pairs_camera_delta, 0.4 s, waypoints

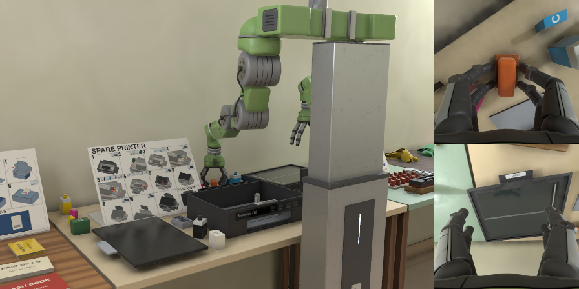R 414 -16 2159, 0 99 17, -83 10 -56, 126, tips 18 -74 147, 18 74 147, -18 74 147, -18 -74 147. L -14 179 2093, -1 94 33, 100 -1 7, 40, tips 19 28 147, 18 -28 146, -18 -28 146, -18 28 147. Base. Camera 567, 0 -99 -17

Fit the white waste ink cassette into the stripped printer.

R: position x=+0 y=+0 z=+0 rotation rx=+0.0 ry=+0.0 rz=-0.1 | L: position x=-2 y=+0 z=-1 grip=+1 thumb thumb_x=+0 thumb_y=+0 thumb_z=+0 index index_x=+0 index_y=+0 index_z=+0 middle middle_x=+0 middle_y=+0 middle_z=+0 ring ring_x=+0 ring_y=+0 ring_z=+0 | base forward=+0 left=+0 turn_left=+0.0
